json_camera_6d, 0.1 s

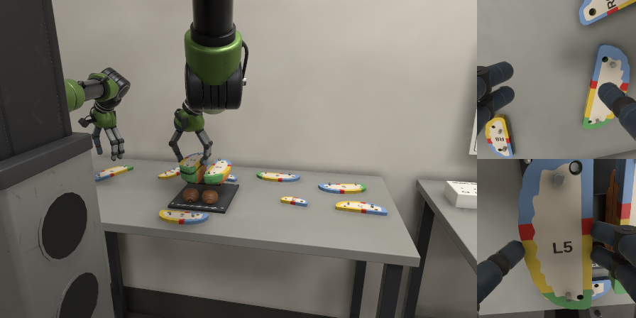R -142 -3 1056, 2 94 34, 98 5 -20, 55, tips 0 -36 145, 12 36 147, -12 36 147. L -425 -21 1132, 0 95 32, -81 -18 56, 72, tips 0 45 145, 12 -44 146, -12 -44 147. Base. Camera 452, 0 -95 -32
{"right": {"position": [-0.142, -0.003, 1.056], "rotation": [0.208, -0.332, 0.920, 0.978, 0.051, -0.203], "gripper": 0.055, "thumb": [0.000, -0.036, 0.145], "index": [0.012, 0.036, 0.147], "middle": [-0.012, 0.036, 0.147]}, "left": {"position": [-0.425, -0.021, 1.132], "rotation": [-0.588, 0.257, -0.767, -0.809, -0.184, 0.558], "gripper": 0.072, "thumb": [0.000, 0.045, 0.145], "index": [0.012, -0.044, 0.146], "middle": [-0.012, -0.044, 0.147]}, "base": [0.000, 0.000, 0.000]}

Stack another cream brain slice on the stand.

{"right": {"position": [-0.142, 0.003, 1.058], "rotation": [0.208, -0.333, 0.920, 0.978, 0.052, -0.203], "gripper": 0.040, "thumb": [0.000, -0.022, 0.142], "index": [0.012, 0.025, 0.145], "middle": [-0.012, 0.024, 0.145]}, "left": {"position": [-0.425, -0.021, 1.132], "rotation": [-0.588, 0.258, -0.767, -0.809, -0.184, 0.558], "gripper": 0.073, "thumb": [0.000, 0.046, 0.145], "index": [0.012, -0.044, 0.146], "middle": [-0.012, -0.044, 0.147]}, "base": [0.000, 0.000, 0.000]}
